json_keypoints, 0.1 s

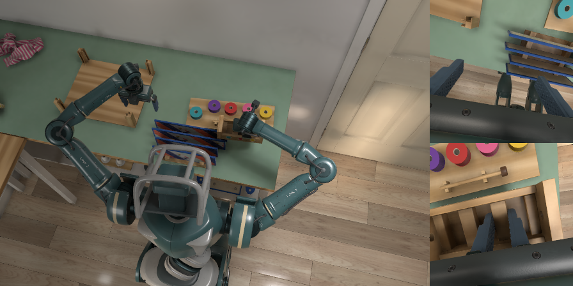R 437 -168 161, 33 2 -94, 5 -100 0, 22. L 412 248 267, 0 0 -100, 0 -100 0, 110. Base. Camera -309 -224 1601, 42 11 -90, 20 -98 -3
{"right": {"points": [396.9, -170.2, 274.0, 435.9, -147.3, 160.9, 438.1, -188.7, 160.9]}, "left": {"points": [412.1, 247.8, 387.3, 412.0, 182.8, 267.3, 411.9, 312.8, 267.3]}, "base": [0.0, 0.0, 0.000]}

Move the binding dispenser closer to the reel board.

{"right": {"points": [396.5, -170.4, 274.8, 436.1, -158.0, 161.7, 437.2, -178.0, 161.7]}, "left": {"points": [411.6, 248.1, 387.4, 411.7, 183.0, 267.4, 411.7, 313.0, 267.3]}, "base": [0.0, 0.0, -0.079]}
